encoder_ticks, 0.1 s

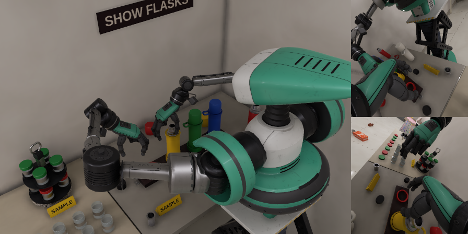R joints 83 25 -87 88 100 -56 -17, 455 67 225, -12 3 -99, 24 97 0, 61, tips 15 10 124, 24 86 126, 6 85 125, -10 41 66, -22 39 59. L joints 103 59 -107 88 133 -87 -94, 419 252 257, -4 2 -100, 48 88 0, 57, tips 15 -11 125, 24 -82 126, 6 -83 125, -10 -40 66, -21 -39 59. Torso joints 385. Base. Camera -445 666 1116, 65 -47 -60, -60 -80 -3
2992,2337,1062,3044,3189,1415,1851,61,15,10,124,24,86,126,6,85,125,-10,41,66,-22,39,59,3216,2720,830,3048,3566,1055,984,57,15,-11,125,24,-82,126,6,-83,125,-10,-40,66,-21,-39,59,385,0,0,2048

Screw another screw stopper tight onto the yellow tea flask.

2949,2341,1024,3090,3151,1475,1919,61,15,9,124,24,84,126,7,85,125,-10,41,66,-21,40,59,3216,2720,830,3047,3566,1055,984,57,15,-11,125,24,-82,126,6,-83,125,-10,-40,66,-21,-39,59,384,0,0,2048
